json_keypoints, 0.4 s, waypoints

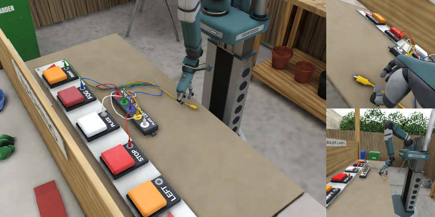R 354 170 26, -7 17 -98, 98 21 -3, 13, tips 17 27 106, 17 67 108, 7 44 74. Base. Camera 1110 1033 1005, -43 -60 -67, -81 59 0
{"arm": {"points": [362.1, 150.4, 144.0, 337.8, 166.7, 26.4, 370.2, 173.8, 25.4], "thumb": [17.5, 27.2, 106.4], "index": [17.2, 67.1, 107.7], "middle": [6.7, 43.6, 74.1]}, "base": [0.0, 0.0, 0.000]}

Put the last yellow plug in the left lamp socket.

{"arm": {"points": [350.4, 176.0, 126.4, 324.7, 190.0, 8.8, 356.8, 199.8, 7.7], "thumb": [17.5, 27.1, 106.4], "index": [16.9, 67.3, 107.5], "middle": [6.7, 43.6, 74.2]}}
